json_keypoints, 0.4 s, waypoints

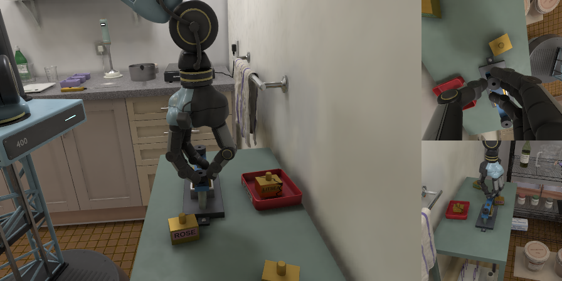R 676 -129 111, 0 0 -100, -100 8 0, 24, tips 0 -20 174, 30 5 172, 0 28 179, -30 5 172. Camera 819 -663 403, -21 90 -38, 98 20 -5
{"arm": {"points": [676.8, -128.7, 230.7, 698.6, -130.5, 110.7, 654.3, -127.1, 110.8], "thumb": [0.0, -20.2, 174.5], "index": [30.3, 5.2, 172.4], "middle": [0.0, 27.5, 178.7], "ring": [-30.3, 4.9, 172.5]}}

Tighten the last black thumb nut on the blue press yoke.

{"arm": {"points": [673.8, -130.5, 230.4, 683.6, -141.0, 110.3, 663.0, -119.3, 110.5], "thumb": [0.0, -0.3, 166.6], "index": [30.3, 5.1, 172.8], "middle": [0.0, 4.7, 171.5], "ring": [-30.3, 5.7, 173.5]}}
